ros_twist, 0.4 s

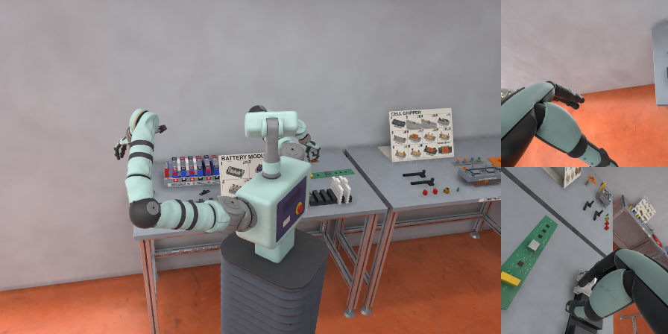R 138 -678 163, 0 0 -100, -85 -52 0, 13, tips 12 21 105, 13 58 105, 6 36 62. L 400 299 527, 1 0 -100, -100 0 -1, 81, tips 13 10 103, 18 -89 104, 3 -90 105. Base. Camera -598 1159 1287, 44 -73 -52, -84 -54 4

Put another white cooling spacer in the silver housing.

right_twist: {linear: {x: -0.235, y: -0.008, z: -0.023}, angular: {x: 0.01, y: 0.00, z: 0.36}}
right_gripper: {position: 0.013}
right_thumb: {thumb_x: 0.000, thumb_y: 0.000, thumb_z: 0.000}
right_index: {index_x: 0.000, index_y: 0.000, index_z: 0.000}
right_middle: {middle_x: 0.000, middle_y: 0.000, middle_z: 0.000}
left_twist: {linear: {x: 0.000, y: -0.001, z: 0.000}, angular: {x: 0.00, y: 0.00, z: 0.00}}
left_gripper: {position: 0.081}
left_thumb: {thumb_x: 0.000, thumb_y: 0.000, thumb_z: 0.000}
left_index: {index_x: 0.000, index_y: 0.000, index_z: 0.000}
left_middle: {middle_x: 0.000, middle_y: 0.000, middle_z: 0.000}
cmd_vel: {linear: {x: 0.000, y: 0.000}, angular: {z: 0.000}}
